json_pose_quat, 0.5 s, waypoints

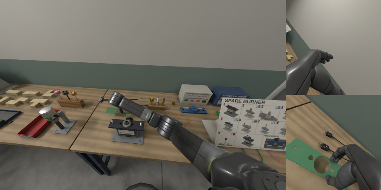R 595 -6 890, 0 0 -100, 94 -34 0, 41, tips 14 21 124, 24 76 125, 7 79 125, -10 41 57, -22 41 51. L 333 185 1447, 70 -70 -8, -70 -68 -19, 96, tips 15 12 123, 21 -106 124, 4 -106 125, -13 -107 122, -28 -104 102. Base. Head -15 38. Camera 84 -20 1429, 75 -21 -63, -26 -97 1
{"right": {"position": [0.595, -0.006, 0.890], "rotation": [0.001, 0.817, 0.576, -0.001], "gripper": 0.041, "thumb": [0.014, 0.021, 0.124], "index": [0.024, 0.076, 0.125], "middle": [0.007, 0.079, 0.125], "ring": [-0.010, 0.041, 0.057], "little": [-0.022, 0.041, 0.051]}, "left": {"position": [0.333, 0.185, 1.447], "rotation": [0.197, 0.649, -0.346, 0.648], "gripper": 0.096, "thumb": [0.015, 0.012, 0.123], "index": [0.021, -0.106, 0.124], "middle": [0.004, -0.106, 0.125], "ring": [-0.013, -0.107, 0.122], "little": [-0.028, -0.104, 0.102]}, "base": [0.000, 0.000, 0.000], "head": [-0.262, 0.662]}

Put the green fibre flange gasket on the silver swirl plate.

{"right": {"position": [0.517, -0.023, 0.979], "rotation": [0.002, 0.820, 0.573, 0.000], "gripper": 0.026, "thumb": [0.017, 0.042, 0.119], "index": [0.023, 0.067, 0.123], "middle": [0.006, 0.068, 0.122], "ring": [-0.010, 0.043, 0.056], "little": [-0.022, 0.042, 0.051]}}
